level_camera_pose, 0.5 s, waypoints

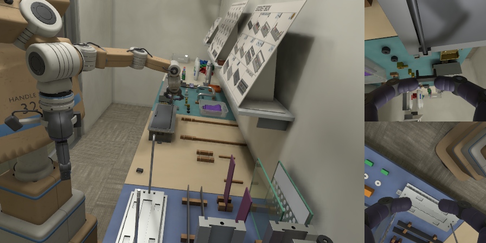R -220 345 451, 0 100 -1, -49 1 87, 33, tips 0 -25 130, 0 24 131. L 9 511 1498, 4 69 73, -99 -5 10, 19, tips 0 19 131, 0 -16 130. Base. Camera 627, 5 40 91, 99 -12 0
R445586363500600499451501587033t500500500i500500500 L502628625504569573401495510019t500500500i500500500 B500500500

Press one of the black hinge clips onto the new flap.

L502633627502564576400500502004t500491495i500513493
